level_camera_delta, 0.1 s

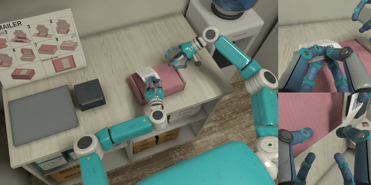R 174 892 719, -72 67 -19, -64 -54 54, 54, tips 0 -34 123, 33 0 123, 0 34 123, -33 0 123. L 80 898 621, -8 13 99, 70 -70 15, 0, tips 0 6 122, 6 0 123, 0 -6 122, -6 0 123. Base. Camera 1901, 2 85 52, 100 -2 0

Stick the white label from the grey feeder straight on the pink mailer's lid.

R500500500500500500501t500500500i501500500m500500500r500500500 L541507516500500500500t500485490i477500484m500522484r522500484 B500500500
